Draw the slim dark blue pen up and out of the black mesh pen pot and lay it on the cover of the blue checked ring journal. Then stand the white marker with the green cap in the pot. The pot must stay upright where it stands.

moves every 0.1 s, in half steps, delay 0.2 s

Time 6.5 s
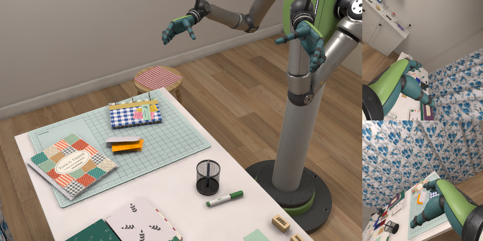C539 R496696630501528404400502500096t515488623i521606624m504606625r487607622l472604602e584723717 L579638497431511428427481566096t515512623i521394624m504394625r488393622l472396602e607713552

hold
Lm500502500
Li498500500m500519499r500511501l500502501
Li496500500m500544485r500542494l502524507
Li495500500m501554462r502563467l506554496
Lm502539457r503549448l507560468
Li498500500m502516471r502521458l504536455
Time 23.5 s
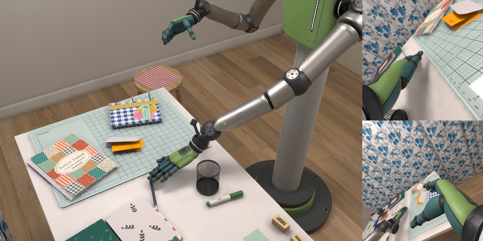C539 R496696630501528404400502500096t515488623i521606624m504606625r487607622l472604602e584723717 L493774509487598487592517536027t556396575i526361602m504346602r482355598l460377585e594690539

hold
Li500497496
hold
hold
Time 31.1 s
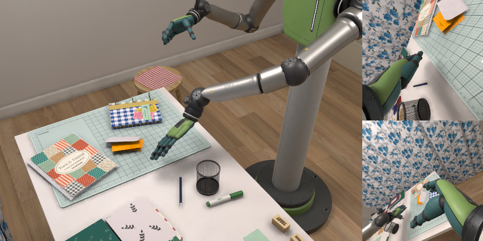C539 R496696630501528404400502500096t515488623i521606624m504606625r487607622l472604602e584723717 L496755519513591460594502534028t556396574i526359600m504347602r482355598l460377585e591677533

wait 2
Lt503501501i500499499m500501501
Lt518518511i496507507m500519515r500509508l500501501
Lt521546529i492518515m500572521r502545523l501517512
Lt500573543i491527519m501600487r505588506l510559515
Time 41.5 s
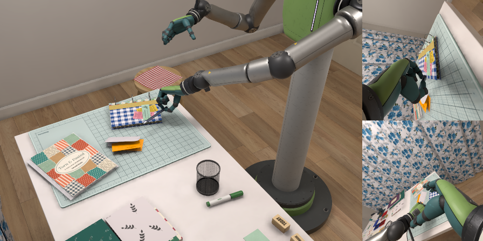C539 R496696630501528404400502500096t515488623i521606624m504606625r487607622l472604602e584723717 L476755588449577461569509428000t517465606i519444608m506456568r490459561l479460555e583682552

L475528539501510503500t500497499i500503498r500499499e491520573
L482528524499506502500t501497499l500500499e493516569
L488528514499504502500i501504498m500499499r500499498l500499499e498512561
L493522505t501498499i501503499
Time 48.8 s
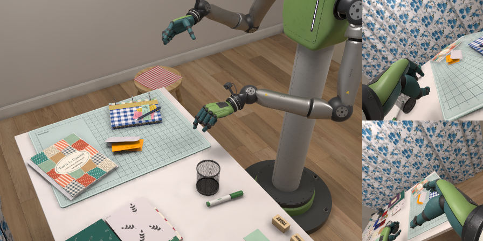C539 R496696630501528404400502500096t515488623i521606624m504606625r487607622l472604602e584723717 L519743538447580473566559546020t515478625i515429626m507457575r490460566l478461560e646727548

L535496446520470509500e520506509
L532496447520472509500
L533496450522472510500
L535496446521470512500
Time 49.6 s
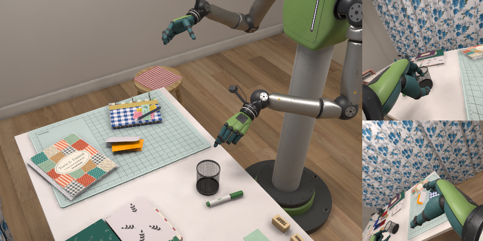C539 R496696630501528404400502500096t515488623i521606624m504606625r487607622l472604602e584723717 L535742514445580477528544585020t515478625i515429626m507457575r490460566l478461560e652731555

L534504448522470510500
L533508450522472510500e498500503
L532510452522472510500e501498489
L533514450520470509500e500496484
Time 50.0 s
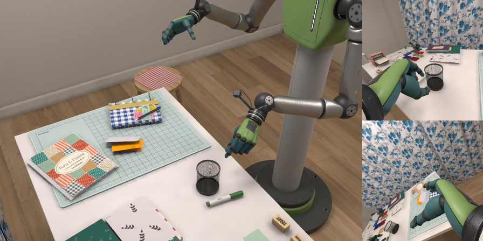C539 R496696630501528404400502500096t515488623i521606624m504606625r487607622l472604602e584723717 L541743505444580478507532595020t515478625i515429626m507457575r490460566l478461560e653731556

L531516453520470509500e497498494
L531520453522472510500
L529524457522472510500
L526528462520472509500e492498493
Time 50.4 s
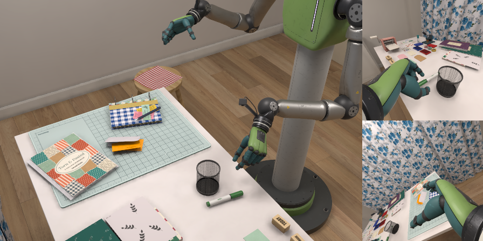C539 R496696630501528404400502500096t515488623i521606624m504606625r487607622l472604602e584723717 L548746494442579478484516598020t515478625i515429626m507457575r490460566l478461560e652731555

L520528470517478507500e501494478
L514518480510488503500e503494483
L504506493
hold
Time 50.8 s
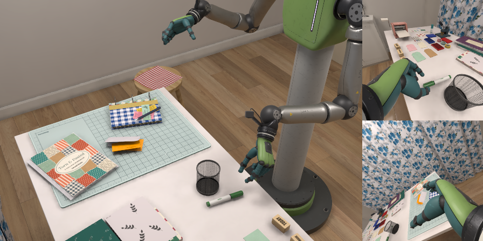C539 R496696630501528404400502500096t515488623i521606624m504606625r487607622l472604602e584723717 L554752486441578479466500594020t515478625i515429626m507457575r490460566l478461560e652730553

L500500500
hold
hold
L491518495500498500500
L483534490500496500500
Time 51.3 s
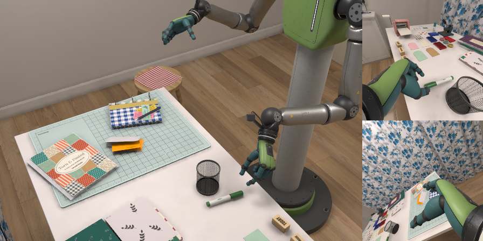C539 R496696630501528404400502500096t515488623i521606624m504606625r487607622l472604602e584723717 L554752486441578479466500594020t515478625i515429626m507457575r490460566l478461560e652730552

L479542488
L479544488500498500500
L483544493e481496496
L487542495499498502500e490494485
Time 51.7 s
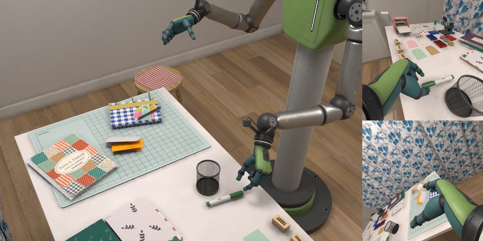C539 R496696630501528404400502500096t515488623i521606624m504606625r487607622l472604602e584723717 L550760484442578478464500593020t515478625i515429626m507457575r490460566l478461560e647729553

L491534495e497494482
L495522497e497494485
L498512499e499496490
hold
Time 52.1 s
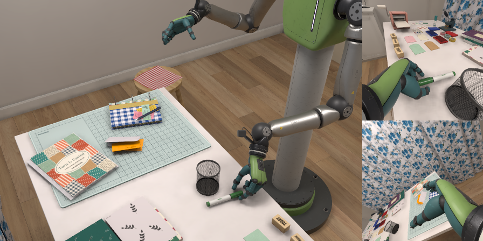C539 R496696630501528404400502500096t515488623i521606624m504606625r487607622l472604602e584723717 L547768482441577477463500593020t515478625i515429626m507457575r490460566l478461560e645728550

L500504500501500498500
Li500499500
hold
Lt499499500
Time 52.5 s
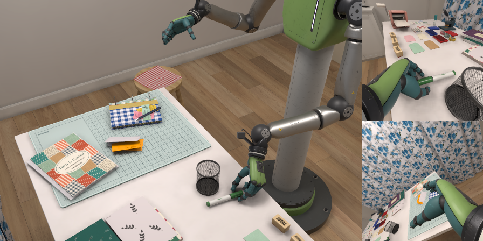C539 R496696630501528404400502500096t515488623i521606624m504606625r487607622l472604602e584723717 L547768482441578477463500593020t516478625i515429626m507457575r490460566l478461560e645728549

hold
Lt498499500i499499500
Lt499496500i500503500
L501500498t499494500i500505500
L501498498i500506500
L500496500t499494500i500506500
Lt500495500i500506500
Lt500495500i500506500
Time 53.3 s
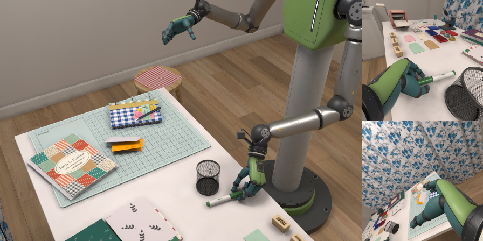C539 R496696630501528404400502500096t515488623i521606624m504606625r487607622l472604602e584723717 L547768482441578477463500593011t515472625i515435626m507457575r490460566l478461560e645728549

hold
Lt500495498i501506498m500500499
Lt501490496i502510496m500500497r500500497l501499498
Lt501486495i502513495l501499497
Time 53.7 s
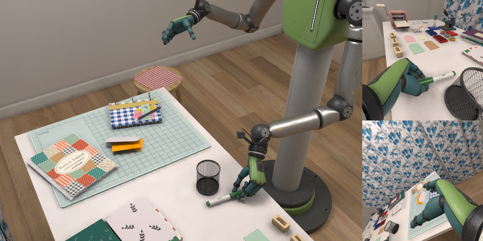C539 R496696630501528404400502500096t515488623i521606624m504606625r487607622l472604602e584723717 L547768482442578477463500593007t515469625i515438626m507457575r490460566l478461560e645728549

Li502511496m500500497r500500497
Lm500500497r500500497l501499498
Lm500500497l501499498
Lt502488497m500500497r500500497l500500498
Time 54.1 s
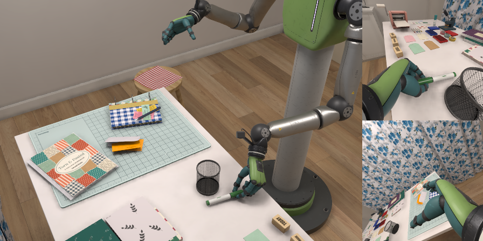C539 R496696630501528404400502500096t515488623i521606624m504606625r487607622l472604602e584723717 L547768482442578477463500593004t515468624i516440625m507456571r490460562l479460557e645728549

Lm500500497l500500498
Lm500500497r500499497l500500498
hold
Lm500500497r500499498l500499498
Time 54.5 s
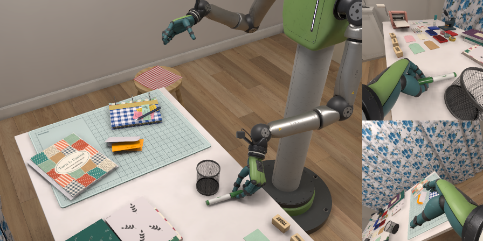C539 R496696630501528404400502500096t515488623i521606624m504606625r487607622l472604602e584723717 L547768482442578477463500593004t515467624i516440625m507456566r490459558l478460553e645728549

L501500498
hold
Lm500499499r500499499l500499499
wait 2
L503480499496506495500
L503460499493512492500
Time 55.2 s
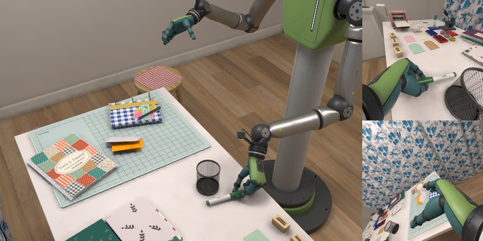C539 R496696630501528404400502500096t515488623i521606624m504606625r487607622l472604602e584723717 L547768482442578477463500593005t515467624i516440625m507455563r490458556l478458551e645728549

L504438498491518488500
L501420498488522484500
L501406498487522483500e516482456
L498396499486522485500e512478451
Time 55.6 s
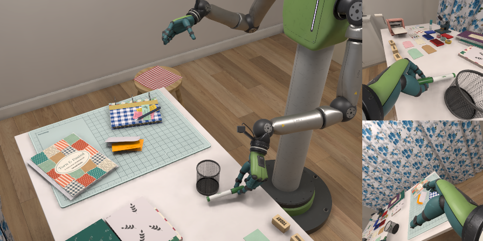C539 R496696630501528404400502500096t515488623i521606624m504606625r487607622l472604602e584723717 L548757482445581478473508596005t515467624i516440625m507455563r490458556l478458551e649727544

L497398501487520486500e502476455
L496394500488520484500e496474454
L496400500488522484500e492470454
L493406501487524483500e490468453
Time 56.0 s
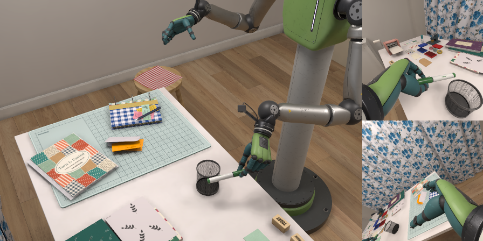C539 R496696630501528404400502500096t515488623i521606624m504606625r487607622l472604602e584723717 L548732482453585478493521597005t515467624i516440625m507455563r490458556l478458551e650721534

L489426503487526483500e490468457
L486442504486526480500e492468461
L485458503486526480500
L482468503485526482500
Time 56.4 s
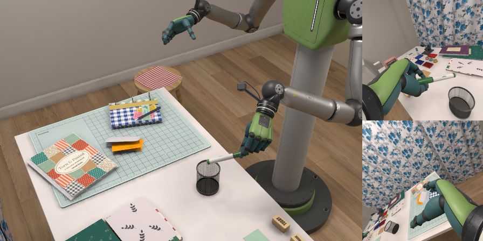C539 R496696630501528404400502500096t515488623i521606624m504606625r487607622l472604602e584723717 L546715482460589477515531594005t515467624i516440625m507455563r490458556l478458551e648714525

L481476505485528482500
L482480503485528482500
L481484505485526482500
L483488506486526480500
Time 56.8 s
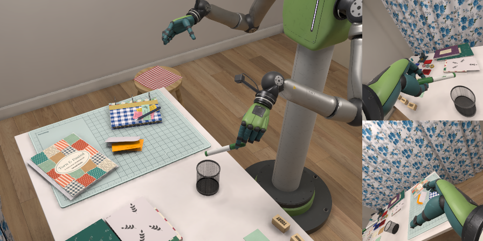C539 R496696630501528404400502500096t515488623i521606624m504606625r487607622l472604602e584723717 L543710483468591474536537586005t515467624i516440625m507455563r490458556l478458551e646709519

L481490505486526480500
L481492505483526481500t503488497r500499499
L481496505483528481500
L480498507485528482500
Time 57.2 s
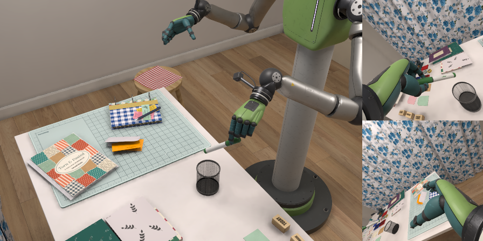C539 R496696630501528404400502500096t515488623i521606624m504606625r487607622l472604602e584723717 L539707484476592469557540572005t515467624i516440625m507455563r490458556l478458551e645704514

L481500505486526480500
L479500504486526480500
L478500506485528482500
L480504507485526482500
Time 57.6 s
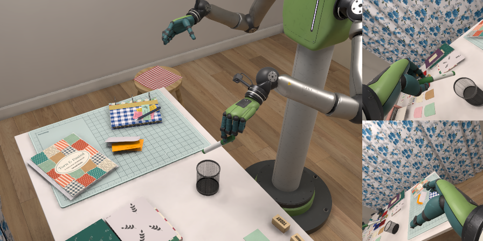C539 R496696630501528404400502500096t515488623i521606624m504606625r487607622l472604602e584723717 L534707485483591461578536551005t516467624i516440625m507455563r490457556l478458551e642699511

L480506507485526482500
L480506507485528482500
L481506505486528480500
L481506505486526480500
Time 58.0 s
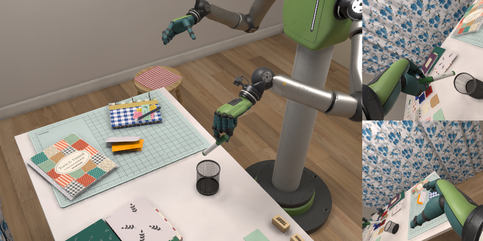C539 R496696630501528404400502500096t515488623i521606624m504606625r487607622l472604602e584723717 L530708486487588454590530532005t516467624i516440625m507455563r490457556l478458551e640695509

L480508507485526482500e485476489
L480510507485526482500
L481510505485526482500
L480512507486526480500
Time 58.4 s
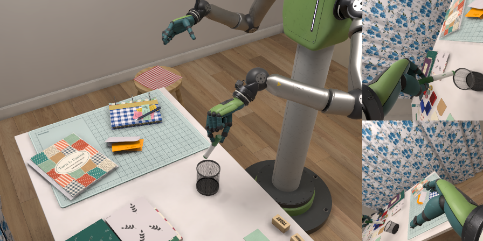C539 R496696630501528404400502500096t515488623i521606624m504606625r487607622l472604602e584723717 L525709487490583445598517507005t517467624i516440625m507455563r490457556l478458551e636690507

L480510507486528480500
L483510506487524483500t500488496
L489506503492514491500
hold
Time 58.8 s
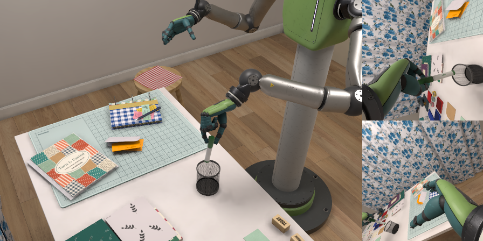C539 R496696630501528404400502500096t515488623i521606624m504606625r487607622l472604602e584723717 L521711488490579439599503488005t517467624i516440625m507455563r490457556l478458551e632687506

L500500500500502500500
hold
hold
L500520500
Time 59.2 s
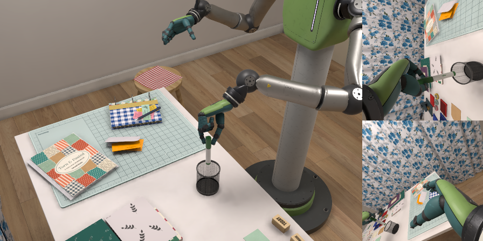C539 R496696630501528404400502500096t515488623i521606624m504606625r487607622l472604602e584723717 L520712489489577438599500483005t516467624i516439625m507455563r490457556l478458551e632686506

L501542498
L502560497498500499500
L499568497497500501500
L499570497
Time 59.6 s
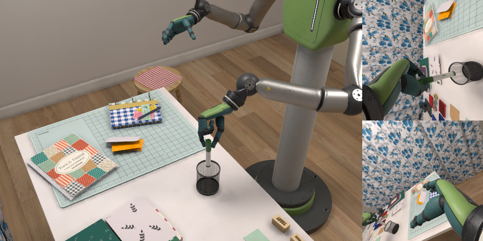C539 R496696630501528404400502500096t515488623i521606624m504606625r487607622l472604602e584723717 L520718488489577437599500483005t516467624i516439625m507455563r490457556l478458551e633689507

L501568498
L501564498
L500550500
L500538500
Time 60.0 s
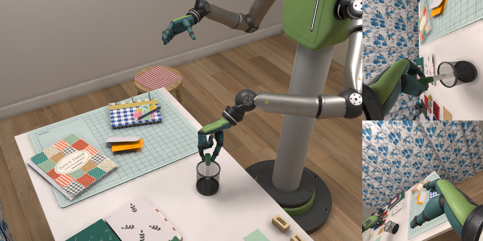C539 R496696630501528404400502500096t515488623i521606624m504606625r487607622l472604602e584723717 L521733488489577437599500483005t516467624i516439625m507455563r490457556l478458551e633695511

L500526500
L500514500
hold
L500500500
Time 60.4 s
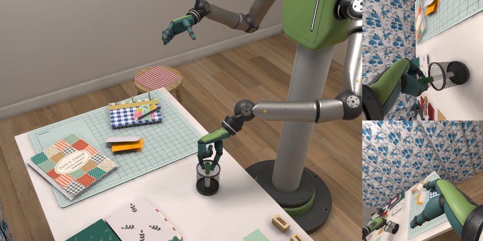C539 R496696630501528404400502500096t515488623i521606624m504606625r487607622l472604602e584723717 L520741488489577437599500483005t516467624i516439625m507455563r490457556l478458551e633697512

hold
Lt501491498i501508498
L499500497t500497499i500503499
Lt500501500i500499500
L499498495t500501500i500499500
L499496497t500502500i500498500
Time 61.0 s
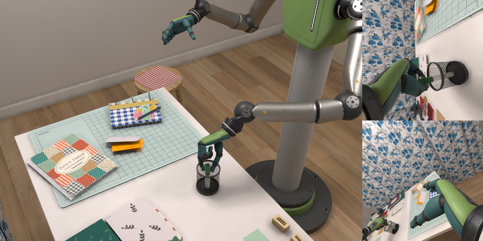C539 R496696630501528404400502500096t515488623i521606624m504606625r487607622l472604602e584723717 L520741487489577437599500483007t515469624i516438625m507455563r490457556l478458551e633697512

L501486510t500502500i500498500
L505472524t500506500i500495500m500500502r500501501l500501501
L511456534t500511500i500489500m500501506r500501502l500500503
L517442539t500515500i500484500m500502507r500502506l500501504e511484485
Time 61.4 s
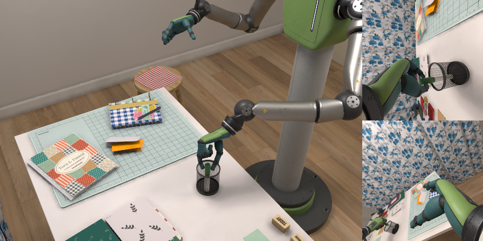C539 R496696630501528404400502500096t515488623i521606624m504606625r487607622l472604602e584723717 L521738489489577437599500483011t515471624i516435625m507455564r490457556l478458551e634697512

L532436541t500517500i500482500m499501507r500501504l501502506
L550436542t499518500i499482500m499500505r500503504
L564446534i499489500r500502503l500500502
L571456529t500507500r500501503l500500502
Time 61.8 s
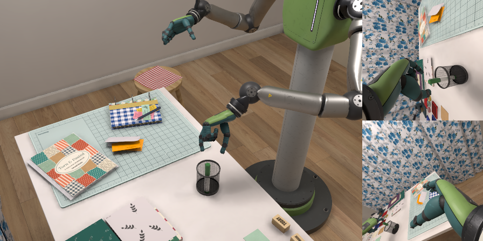C539 R496696630501528404400502500096t515488623i521606624m504606625r487607622l472604602e584723717 L528724498489577437599501483041t515491625i516413626m506457572r490460561l478460557e639694508

L568466522m500500501
L560472520r500500502
L548478516r500499501l501501501
L539482513r500499501
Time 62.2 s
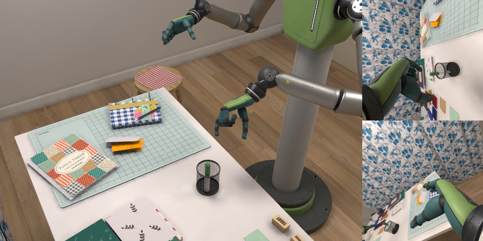C539 R496696630501528404400502500096t515488623i521606624m504606625r487607622l472604602e584723717 L543715504489576437599501483051t515498625i515409625m506457574r490461565l478460559e651691504

L522490506r500499501
hold
hold
hold
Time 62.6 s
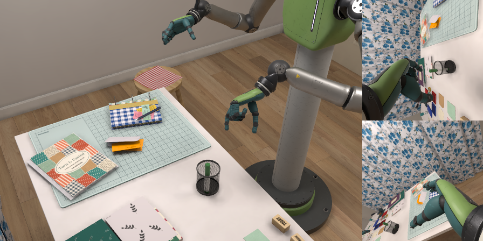C539 R496696630501528404400502500096t515488623i521606624m504606625r487607622l472604602e585723717 L548713506489577437599500483051t515498625i515409625m506457574r490460566l479461560e655689503

hold
hold
hold
hold
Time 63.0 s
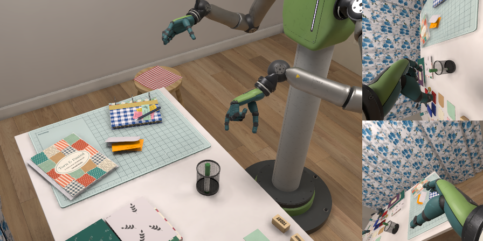C539 R496696630501528404400502500096t515488623i521606624m504606625r487607622l472604602e584723717 L547714505489577437599500483051t515498625i515409625m506457574r490460566l479461560e655689503

hold
hold
hold
hold
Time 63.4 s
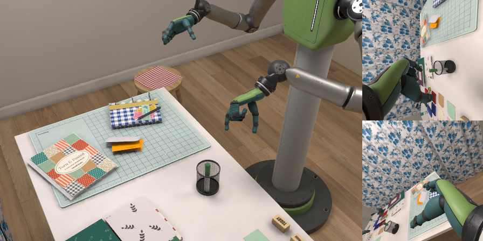C539 R496696630501528404400502500096t515488623i521606624m504606625r487607622l472604602e584723717 L547714505489577437599500483051t515498625i515409625m506457574r490460566l479461560e655689503

done
